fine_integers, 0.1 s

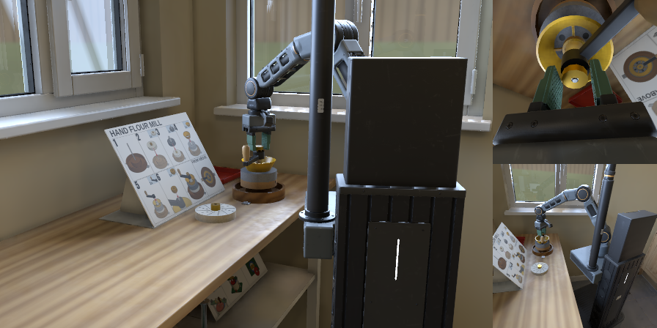R 383 353 948, 0 0 -100, -55 84 0, 39. Base. Camera -1286 192 1274, 97 12 -22, 12 -99 0
38321,35281,94840,9005,-30056,-38,3924,0,0,0

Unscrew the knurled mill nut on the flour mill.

38320,35294,94928,5949,-30810,-41,3924,0,0,1
